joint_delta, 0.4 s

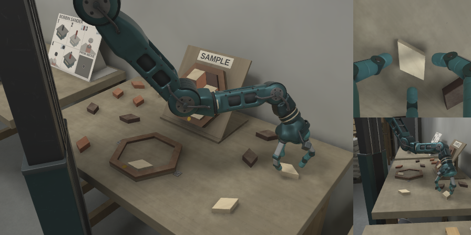R joints 9 29 66 -21 -61 -147, 589 -111 47, 0 0 -100, -80 60 0, 67, tips 0 -42 152, 36 21 152, -36 21 153. Torso joints 787. Base. Camera 39 -878 747, 21 83 -51, 96 -27 -4

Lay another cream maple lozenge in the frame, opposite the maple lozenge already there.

R506500465502540503492t500504500i496498500m504497500 B500500500
